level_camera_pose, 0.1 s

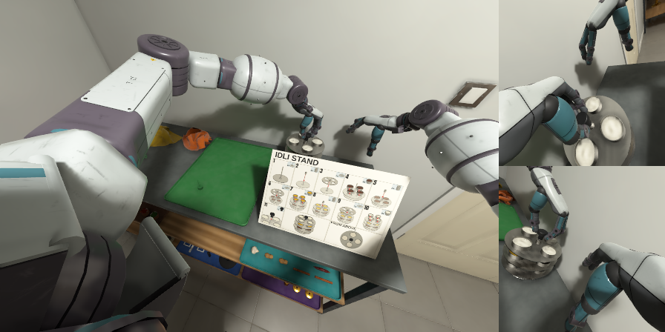R 501 434 625, -6 98 21, -27 -21 94, 119, tips 21 -14 152, 30 130 154, 6 130 154. L 286 448 702, 1 100 0, -89 1 -46, 24, tips 21 -35 153, 34 -80 155, 9 -79 154. Base. Head 42 43. Camera 629, 0 69 73, 100 0 0
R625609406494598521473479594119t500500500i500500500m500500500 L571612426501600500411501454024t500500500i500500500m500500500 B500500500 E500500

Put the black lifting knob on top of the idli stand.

L571613426501600500411501454010t502483495i499510497m500506498
